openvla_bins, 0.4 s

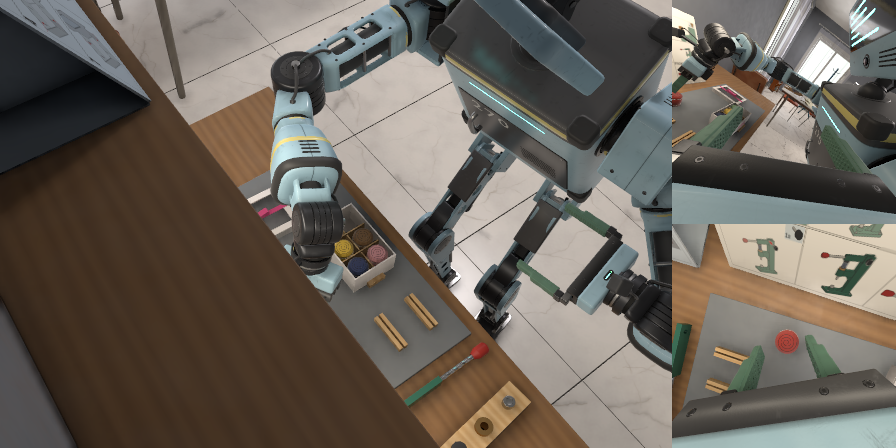R -64 158 1238, -16 77 62, -91 -36 21, 58. L 337 24 1090, -70 -57 42, 66 -75 9, 110. Camera 1232, 3 -54 -84

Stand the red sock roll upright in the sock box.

126 144 148 129 126 129 134 128 128 128 128 128 128 255
